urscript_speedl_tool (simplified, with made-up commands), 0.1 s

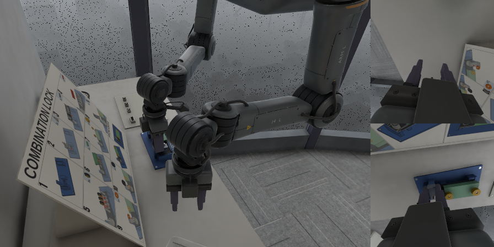R -79 542 606, 2 100 1, -37 0 93, 18. L 13 505 364, 0 100 0, -100 0 -6, 49. Base. Camera 595, 1 60 80, 100 -2 0

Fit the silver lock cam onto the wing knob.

right: speedl(in_tool([0.000, 0.000, 0.000, 0.00, 0.00, 0.00]), a=5)
right: rq_move(178)
left: speedl(in_tool([0.000, 0.000, 0.000, 0.00, 0.00, 0.00]), a=5)
left: rq_move(123)
set_base([0.000, 0.000, 0.00])
